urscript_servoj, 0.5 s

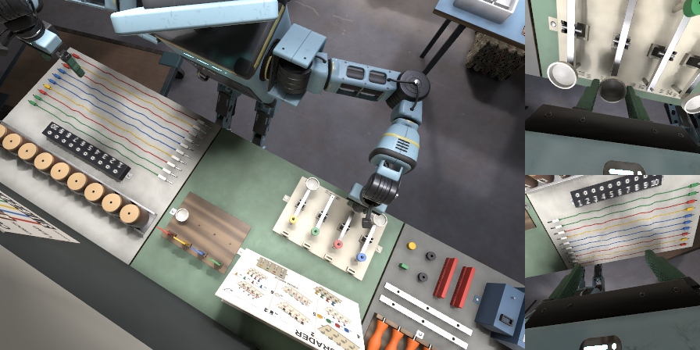R joints 144 67 -84 115 -62 115 -125, 361 -338 381, 0 0 -100, 0 -100 0, 110. L joints 121 115 -103 111 84 -86 -4, 246 617 105, 2 1 -100, -1 -100 -1, 46. Torso joints 443. Base. Camera 584 440 1107, -27 -15 -95, -48 88 0
servoj([2.5168, 1.1666, -1.4694, 2.0071, -1.0773, 2.0103, -2.1772]) # right
rq_move(0) # right
servoj([2.1159, 2.0088, -1.8017, 1.9353, 1.4674, -1.4947, -0.0755]) # left
rq_move(148) # left
set_torso([0.443])
set_base([0.000, 0.000, 0.0000])

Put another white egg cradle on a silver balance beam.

servoj([2.0999, 2.0012, -1.8413, 1.9269, 1.4555, -1.4426, -0.0723]) # left
rq_move(170) # left
